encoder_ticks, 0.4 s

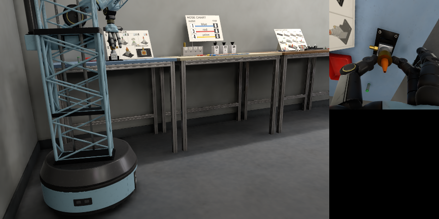R joints 77 57 83 122 -64 68 -166, 563 -165 978, 0 0 -100, -91 -41 0, 32, tips 0 -28 175, 30 95 176, 0 28 178, -30 94 176. Torso joints 501. Base. Camera -1528 -344 922, 97 -11 -24, -12 -99 -4
2925,2699,2998,3436,1324,2827,156,32,0,-28,175,30,95,176,0,28,178,-30,94,176,501,0,0,2048

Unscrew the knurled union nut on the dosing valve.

2927,2696,2997,3439,1320,2821,165,35,0,-29,175,30,95,176,0,29,178,-30,94,176,501,0,0,2048
